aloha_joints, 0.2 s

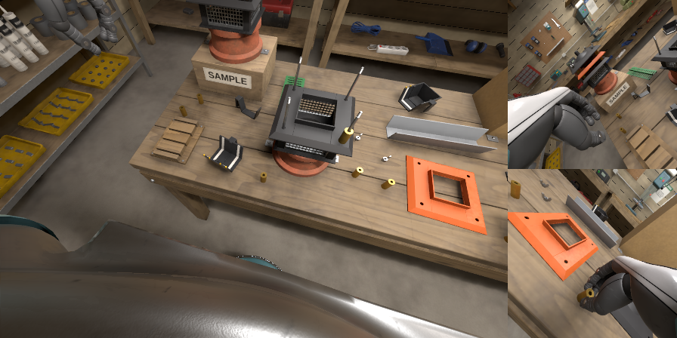R joints 83 97 -103 90 109 -25 -25, 410 -581 30, -4 0 -100, 100 8 -4, 11, tips 16 33 125, 24 61 125, 7 58 126. L joints 9 85 34 128 83 -82 32, 440 378 321, 10 -1 -99, -99 9 -10, 21, tips 15 -29 125, 24 -65 126, 7 -65 125. Torso joints 220. Base. Camera 167 18 514, 45 13 -88, 27 -96 0
[0.165, 1.485, 0.601, 2.240, 1.454, -1.424, 0.551, 0.22, 0.015, -0.029, 0.125, 0.024, -0.065, 0.126, 0.007, -0.065, 0.125, 1.457, 1.693, -1.804, 1.573, 1.911, -0.436, -0.445, 0.12, 0.016, 0.033, 0.125, 0.024, 0.061, 0.125, 0.007, 0.058, 0.126, 0.220, 0.000, 0.000, 0.000]

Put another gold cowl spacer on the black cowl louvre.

[0.165, 1.485, 0.601, 2.240, 1.454, -1.424, 0.551, 0.23, 0.015, -0.029, 0.125, 0.024, -0.065, 0.126, 0.007, -0.065, 0.125, 1.458, 1.696, -1.800, 1.576, 1.906, -0.442, -0.440, 0.00, 0.016, 0.038, 0.124, 0.024, 0.060, 0.125, 0.007, 0.055, 0.125, 0.220, 0.000, 0.000, 0.000]
